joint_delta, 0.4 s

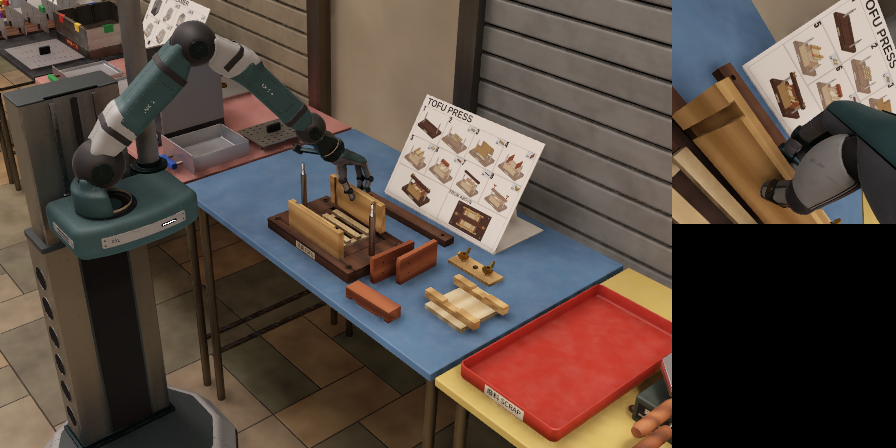R joints -73 38 101 1 -24, 242 593 937, 26 1 -97, -3 100 1, 11, tips 15 33 125, 21 59 125, 3 58 125. Torso joints 653. Base. Camera 1703 -622 1965, -68 53 -51, 62 78 -1

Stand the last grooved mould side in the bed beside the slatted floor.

R500504491511495489t501514496i500493498m500495498 B500500500
